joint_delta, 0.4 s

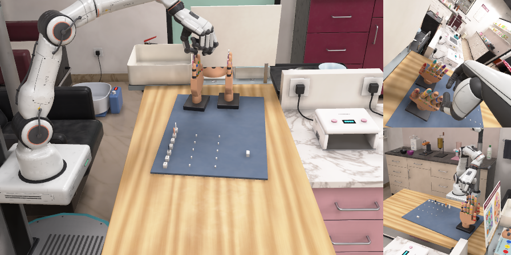R joints -40 18 68 -53 83 30, 620 357 233, 0 0 -100, 99 -16 0, 3, tips 24 49 154, 25 86 157, 8 62 105, -14 57 94, -30 55 84. Torso joints 334. Base. Camera 724 -1218 823, -8 86 -50, 100 8 -2

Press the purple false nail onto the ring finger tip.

R499497511501492508501t501499502i500500500m500500500r500500499l500500499
